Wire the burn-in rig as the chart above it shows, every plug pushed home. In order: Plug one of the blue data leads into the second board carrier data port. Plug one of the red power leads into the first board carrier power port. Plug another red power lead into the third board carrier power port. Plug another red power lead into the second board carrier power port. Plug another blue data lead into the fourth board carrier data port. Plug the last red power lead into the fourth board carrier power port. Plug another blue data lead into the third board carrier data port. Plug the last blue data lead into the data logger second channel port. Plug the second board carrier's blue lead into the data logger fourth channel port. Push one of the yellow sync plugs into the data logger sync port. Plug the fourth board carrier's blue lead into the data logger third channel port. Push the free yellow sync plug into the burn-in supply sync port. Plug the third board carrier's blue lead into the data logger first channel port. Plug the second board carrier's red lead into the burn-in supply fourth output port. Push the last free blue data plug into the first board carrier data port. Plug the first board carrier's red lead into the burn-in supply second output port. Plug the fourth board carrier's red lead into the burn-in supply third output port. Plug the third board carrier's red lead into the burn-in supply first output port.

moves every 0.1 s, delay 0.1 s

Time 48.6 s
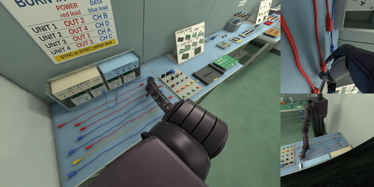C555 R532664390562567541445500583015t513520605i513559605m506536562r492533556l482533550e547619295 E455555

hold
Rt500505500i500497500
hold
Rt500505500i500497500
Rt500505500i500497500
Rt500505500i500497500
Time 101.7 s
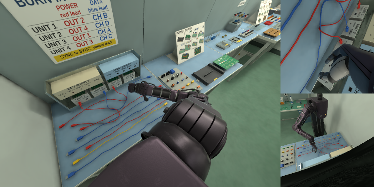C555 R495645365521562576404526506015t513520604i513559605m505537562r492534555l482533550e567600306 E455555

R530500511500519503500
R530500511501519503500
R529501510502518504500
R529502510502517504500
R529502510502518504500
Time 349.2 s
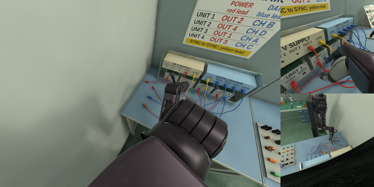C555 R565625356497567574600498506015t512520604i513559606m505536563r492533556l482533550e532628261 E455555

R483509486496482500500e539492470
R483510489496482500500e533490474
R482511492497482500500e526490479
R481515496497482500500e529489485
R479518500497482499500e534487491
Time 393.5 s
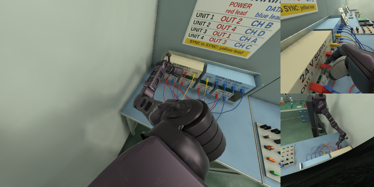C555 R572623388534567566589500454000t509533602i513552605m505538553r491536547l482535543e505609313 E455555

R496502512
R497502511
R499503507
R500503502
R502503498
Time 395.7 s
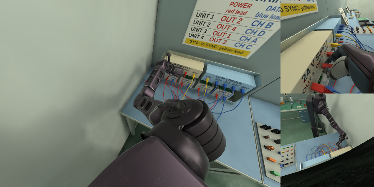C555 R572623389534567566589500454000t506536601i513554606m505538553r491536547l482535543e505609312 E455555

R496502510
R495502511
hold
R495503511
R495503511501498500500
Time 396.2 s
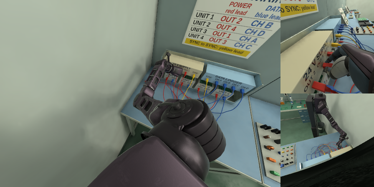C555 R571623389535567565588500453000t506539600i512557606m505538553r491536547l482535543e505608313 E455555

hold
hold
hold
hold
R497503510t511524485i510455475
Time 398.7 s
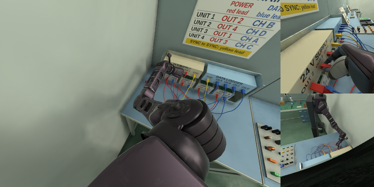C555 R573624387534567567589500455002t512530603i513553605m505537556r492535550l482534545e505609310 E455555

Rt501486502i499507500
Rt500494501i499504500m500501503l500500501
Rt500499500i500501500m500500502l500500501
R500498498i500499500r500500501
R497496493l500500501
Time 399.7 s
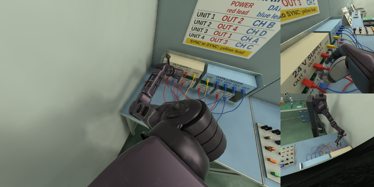C555 R567619379527566571593501463015t513520604i513559605m506536563r492534556l482533549e500612303 E455555

R491494494504482501500e510516480
R491496496504482501500e521518480
R491496496503481501500e523517481
R491495496503481501500e522513483
R491496497503481502500
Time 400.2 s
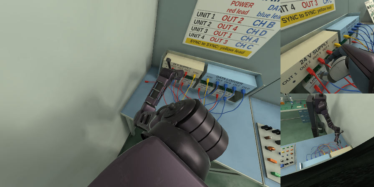C555 R561616377497561579600505500015t513520604i513559605m506536563r492534556l482533550e507621290 E455555

R491497498504481502500
R490498498504481502500
R489499497503482502500
R488500496503482502500
R487501496503481502500
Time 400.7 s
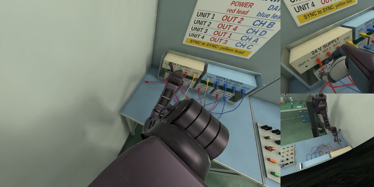C555 R554615375469556577594507533015t513520604i513559605m506536563r492534556l482533550e519626283 E455555

R486502496503481502500
R484504495503482503500
R482506494503482503500
R480507494503481503500
R478511494502481503500
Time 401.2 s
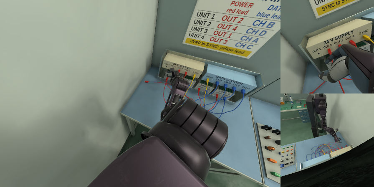C555 R545618373442550564577508564015t513520604i513559605m506536563r492534556l482533550e531627274 E455555

R477514494502481503500
R476517498501481501500
R478520503500482499500
R482523510500483496500
R485525515499483492500
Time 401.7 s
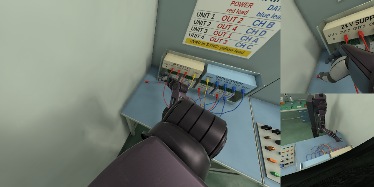C555 R534626372425549544554508584015t513520604i513559605m506536563r492534556l482533550e538627271 E455555

R489525522498485489500
R493526526498487487500
R495525529498489485500
R496525530498490484500
R495527530498490485500
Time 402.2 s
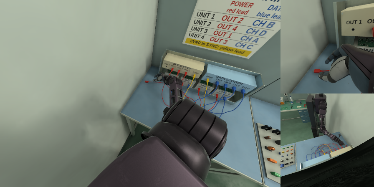C555 R530642386431569521530501595015t513520604i513559605m506536563r492534556l482533550e548621288 E455555

R494528528498491486500
R491526519499495490500
R489521509499498495500
R492512502
hold
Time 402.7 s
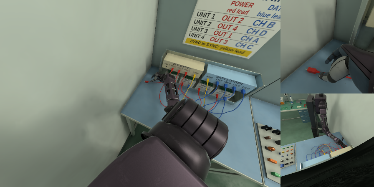C555 R526655395440579513521500598015t513520604i513559605m506536563r492534556l482533550e546617299 E455555

hold
hold
R489506502
R479513504
R478516504
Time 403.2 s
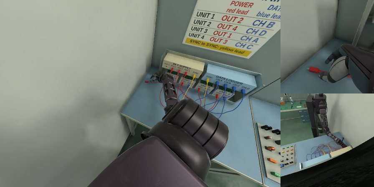C555 R523657396440579513521500598015t513520604i513559605m506536563r492534556l482533550e544617300 E455555

R483515502
R489512501
R494509500
R498504499
R499501499
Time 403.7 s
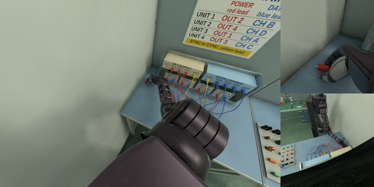C555 R517664397440579513521500598015t513520604i513559605m506536563r492534556l482533550e539617302 E455555

hold
Rt499500500
Rt499505500i500495500
hold
Ri500494500
Rt500505500i501494500
Ri501494500
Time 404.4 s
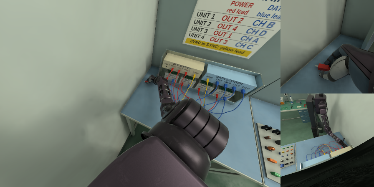C555 R517664397440579513521500598008t513524605i513554606m506536563r492534556l482533550e539617303 E455555

Rt500504500i501494500
Rt499505500i500494500
Rt499504499i500496499
Rt500509497i501491496m500500498r500500498l500500499
Rt501515495i503486494m500500497l500500498
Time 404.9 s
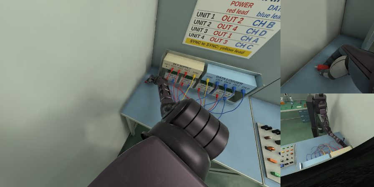C555 R517664397440579513521500598003t513527605i513549606m505536563r492534556l482533550e539617303 E455555

Rt500511496i502490496r500500497
R500496499t500507498i501495498m500500497l501500498
R501490499m500500497r500500498l500500498
R503482498500501500500t500506498i500494498r500500498
R504475495500503500500m500500497r500500498l500500498
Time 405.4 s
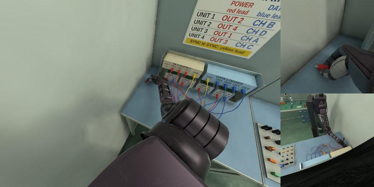C555 R517661397440579513521500598003t513527604i514549605m506536558r492534552l482533547e540617301 E455555

R501470488500508500500
R499467480500514500500
R498469476500518500500t501508498i502492497m500501498r500501498l500501499
R498472476500519500500t501509498i502490497l500501499e480513473
R498475477500518500500t501511497i502489496l500501498e487509477
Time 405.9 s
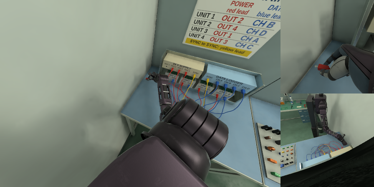C555 R518646389444579526543500590003t513527604i514549605m506537555r492534550l482534545e534624288 E455555

R498477479500518499500t501513496i501488496m500500498r500501498e493506482
R499478482500518499500t502514495i502487494e493504487
R501479484500518500500i502486494e490503492
R502480488500518500500r500501499e484501497
R503482492499519500500t501514495e478500501
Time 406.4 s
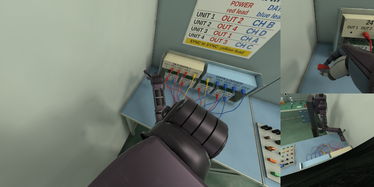C555 R519634380457579543570500571002t514528604i513548605m506537553r492535548l482535543e528626281 E455555

R504483495499519500500e475498505
R506484497500518500500e470497507
R508486500500518499500e470495509
R509486502499518499500e469492513
R511487504499518500500e468489515
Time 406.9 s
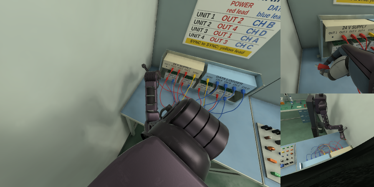C555 R524625378474580555590500543002t514528604i513548605m506537553r492536547l482535543e513624285 E455555

R511489506500518500500t500512496i502488496l500501500e468487516
R512490506500519499500t501514495i503486495e475487518
R512490506500519499500e481487519
R513491506500518500500t501509497i502490496e482485520
R513493505499518500500t500505499i499494498e482484519
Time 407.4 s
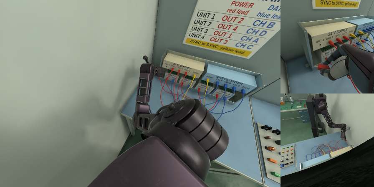C555 R531619382494580560600500510002t513528604i515548606m506537553r492536547l482535543e500617295 E455555

R512495504499518499500m500500501r500500501l500499500e483483518
R512496503500519499500t501506499l501499501e483482517
R512499501500519500500t501507498e485482516
R513503500500518500500m500500501e488483515
R515506502500518500500e492483518
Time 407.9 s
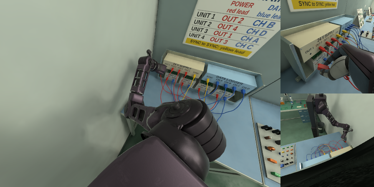C555 R539618384514581557597500476003t513527604i513549605m506537553r492536548l482534544e492607303 E455555

R516509505500517500500e497482521
R517510512500513500500e501481523
R515510518500507500500e505481524
R511507517i501492497e506485519
R506504511t501508498i502491497e505490512
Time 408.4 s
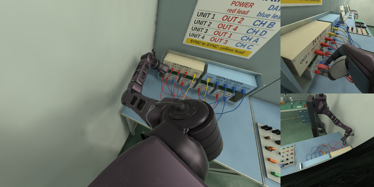C555 R547623389526581553589500455003t514528604i513549606m506537554r492536548l482534544e492600313 E455555

R503501504t500507498i501493497e503495506
R501499500t500506498i501494498
hold
hold
R501498500497504501500e501490510
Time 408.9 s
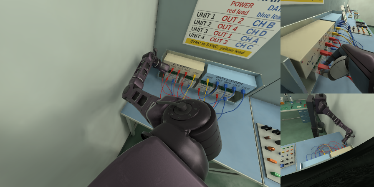C555 R549625393526581553589500455003t514527604i513549605m506537554r492536548l482534544e493597316 E455555

R501496502495507503500
R501497503496505502500
R502498502
R501499501
R501499501
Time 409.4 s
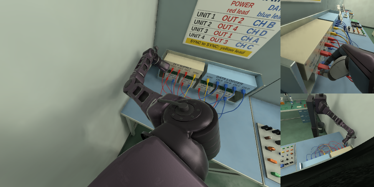C555 R549624394528584546586500449003t514527604i513549605m506537554r492536548l482534544e494592320 E455555

R501499500502499500500
R501500500504498498500
R500501499508497496500
R500501499512497493500
R500501499514497492500
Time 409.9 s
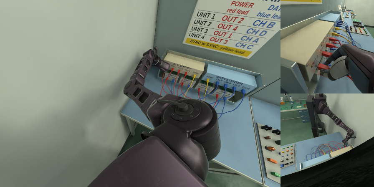C555 R550624395529580552587500451003t513527604i513549605m506537554r492536548l482534544e494595319 E455555

R499500500514496493500
R499500500509497496500
Ri501492498
Rt501508498i501491497
Rt502510497i502489496m500500499l500500499
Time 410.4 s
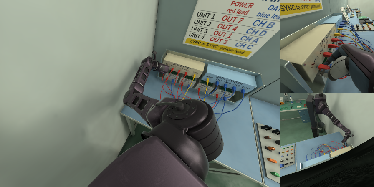C555 R550624395533567567590500455003t513528604i513549605m506537554r492536548l482534544e493602312 E455555

Rt502511497i502488496r499500499
Rt502515495i503485494
R500499502t502520492i504480491
R501499504t502520492i504479490
R501499505t503520492i504478490l500501500
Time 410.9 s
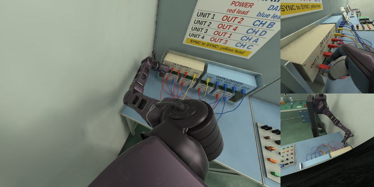C555 R550624396533567567589500455002t513529604i513549605m506537553r491536547l482534543e494602313 E455555

R500499505
R500499505m500501499
hold
hold
R501500505t504523490i505474487
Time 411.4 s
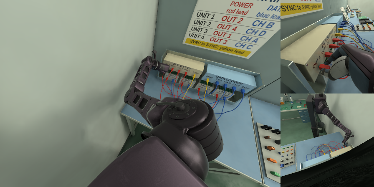C555 R550624397533567567589500455002t513529604i513549605m506538552r491536547l482535543e495601314 E455555

R501500506t505528486i507469482
R500500508t505529485i507469481
R499500510t504530484i507468481
R498500510
R498499510
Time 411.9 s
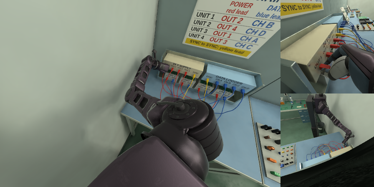C555 R550624399534567566589500455000t511531603i513550606m506538552r491536547l482535543e496600316 E455555

R497500510
R496500510
R496500509
R496500508
R498500504
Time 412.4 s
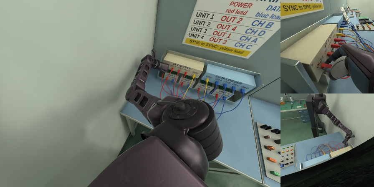C555 R550624400534567566589500454000t509534602i513553606m506538552r491536547l482535543e496600317 E455555

R500500499
R501500496
R502500494
R501500494
Rt505525488i507467483
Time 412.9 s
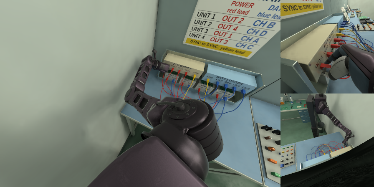C555 R551624397533567567589500455000t511532603i513551606m506538552r491536547l482535543e495601313 E455555

Rt505527486i507467481
Rt505529485i507466480
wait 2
Rt503520491i504477488m500499502r500500501l500500501
R499498496t502499499i501498497m500497504r501499504l501499502
R497496491t501484501i499514499m500499506r500499505l501497505
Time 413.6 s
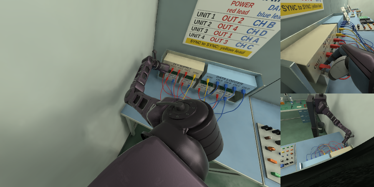C555 R551624397533566567590500456001t512530603i514550606m506538553r491536548l481535543e494601313 E455555

R493492484t501482501i499517500m499500508l501498505
R487487474500498500500t500483501i498518501r500500502l500499504
R484486468500494500500t500492500i499507500r500500502l500500503e484513470
R483489468500489500500t500498500m500500502e494522463
R484493471500484499500t500501500i500498500r500500502e503527461
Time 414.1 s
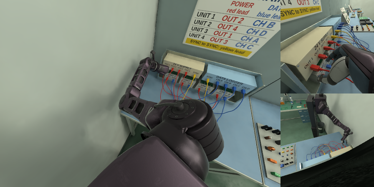C555 R546620388530567568591501459028t513512604i512567605m505537562r491535553l482533549e488605304 E455555

R484496474500482499500e508526462
R484497475500482500500r500499501e512523464
R485498476500482500500e516521466
R486500476500482500500e521521466
R487502477500482500500e525519467
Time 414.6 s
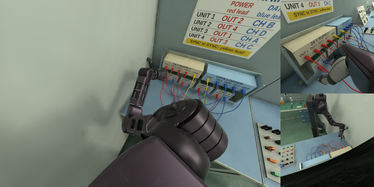C555 R536617373505567574600500493026t513513604i512566605m505537563r491534555l482533550e495620280 E455555

R489503478500482500500e530517468
R490506478500482500500e535516467
R491509478500482500500e540514466
R492512478500481500500e545510465
R494514478500481500500e549506466
